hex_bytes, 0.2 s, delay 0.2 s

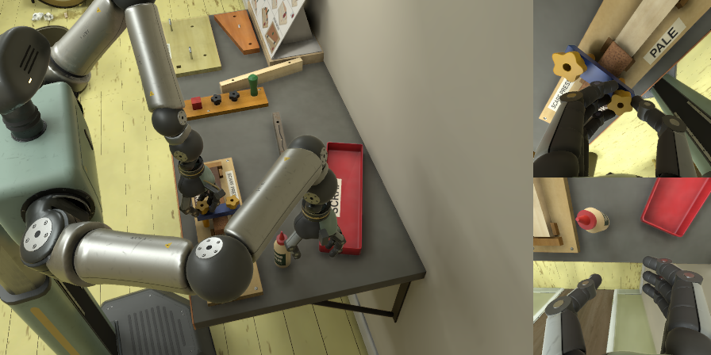R 63 972 611, -1 100 1, 95 1 30, 60, tips 0 -39 145, 23 38 147, 0 38 147, -23 38 147. L -218 1028 783, 0 100 0, -68 0 -73, 29, tips 0 22 145, 23 -15 145, 0 -25 147, -23 -15 145. Base. Camera 1132, -4 76 65, 100 5 0

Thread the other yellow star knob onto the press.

8008008008008008008528008008008008008008008008008008008007F48067EB80080CBD8E408008008008008008008007E180D800800800800800800
